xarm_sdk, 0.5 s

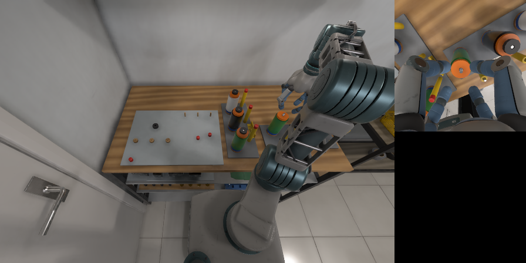R 504 -214 207, 0 -1 -100, -95 -32 0, 53, tips 0 -36 157, 36 0 157, 0 36 158, -36 0 157. Base. Head 2 55. Camera 12 166 687, 57 2 -82, 3 -100 0
arm.set_servo_cartesian([503.5, -213.9, 207.4, 179.9, -0.3, -71.1])
arm.set_gripper_position(281)
arm.move_thumb(0.0, -35.9, 157.1)
arm.move_index(36.2, 0.0, 157.4)
arm.move_middle(0.0, 36.2, 157.7)
arm.move_ring(-36.0, 0.0, 157.4)
base.move(0.0, 0.0, 0.0)
head.move(1.9, 55.0)

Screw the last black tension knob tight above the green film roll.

arm.set_servo_cartesian([504.1, -87.0, 203.6, 179.9, 0.2, -48.8])
arm.set_gripper_position(283)
arm.move_index(36.7, 0.0, 157.3)
arm.move_middle(0.0, 36.0, 157.7)
arm.move_ring(-36.6, 0.0, 157.3)
base.move(-0.2, 0.0, 0.0)
